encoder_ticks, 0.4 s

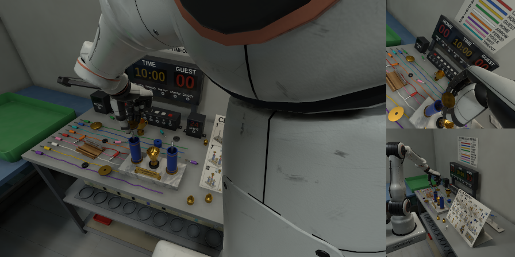R joints -53 8 112 -53 45 59, 466 417 231, 0 0 -100, 98 18 0, 41, tips 21 35 176, 34 97 178, 9 97 177, -14 60 80, -31 60 72. Torso joints 574. Base. Camera 21 93 634, 77 16 -62, 27 -96 8
1443,2135,3319,1448,2564,2717,41,21,35,176,34,97,178,9,97,177,-14,60,80,-31,60,72,574,0,0,2048

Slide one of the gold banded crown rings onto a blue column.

1442,2147,3330,1434,2545,2747,26,23,54,172,32,88,176,9,89,175,-14,60,80,-30,59,73,574,0,0,2048
